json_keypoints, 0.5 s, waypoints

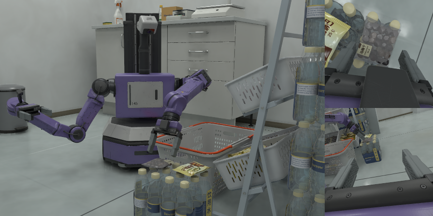R 425 -502 374, 70 71 -7, 71 -71 -4, 94. L 724 23 277, 43 -31 -85, -59 -81 0, 94. Camera 1914 -118 665, -98 12 -18, 12 99 0
{"right": {"points": [340.6, -587.1, 382.2, 384.9, -462.0, 376.3, 465.3, -542.6, 371.6]}, "left": {"points": [673.2, 60.8, 378.9, 690.5, -22.7, 277.0, 758.2, 69.1, 277.1]}}

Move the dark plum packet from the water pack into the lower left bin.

{"right": {"points": [340.5, -586.9, 382.7, 384.9, -461.9, 376.7, 465.2, -542.6, 372.1]}, "left": {"points": [677.7, 63.7, 365.7, 690.9, -19.4, 262.8, 762.2, 69.5, 263.3]}}
